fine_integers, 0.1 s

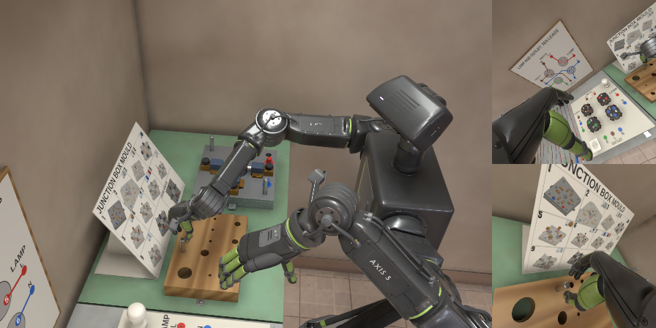R 587 0 124, 0 -1 -100, 77 -64 1, 30, tips 15 24 124, 24 69 125, 6 69 125, -10 40 66, -21 39 60. L 353 390 470, 0 0 -100, -100 0 0, 96, tips 15 12 123, 21 -106 124, 4 -106 125, -13 -107 122, -28 -104 102. Base. Camera 350 936 1173, 5 -77 -63, -100 -9 3
58716,-38,12427,28374,13276,-28,3004,1533,2406,12442,2397,6891,12500,633,6928,12508,-979,4007,6567,-2148,3913,5962,35278,39029,47021,22201,-22186,9,9600,1504,1199,12309,2111,-10566,12424,402,-10619,12530,-1256,-10691,12154,-2815,-10436,10223,0,0,0

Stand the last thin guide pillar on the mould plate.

58697,-202,11912,28384,13270,0,2999,1546,2401,12439,2395,6897,12498,627,6913,12505,-986,4024,6529,-2140,3921,5945,35270,39023,47023,22209,-22195,8,9600,1502,1194,12310,2112,-10563,12425,402,-10616,12531,-1257,-10692,12153,-2816,-10435,10224,-2,3,1
